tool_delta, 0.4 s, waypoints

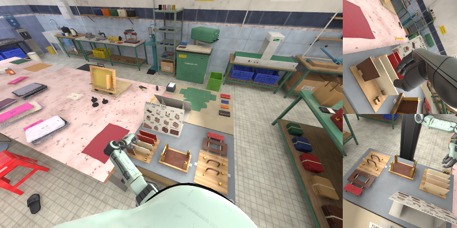R -295 829 464, 32 94 9, -4 -8 100, 24, tips 19 35 149, 31 77 150, 9 78 150, -13 48 80. Base. Head 23 46. Camera 1009, 0 72 70, 100 0 0

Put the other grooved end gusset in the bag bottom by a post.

R557505492509503534500t500500500i500500500r500500500 B500500500
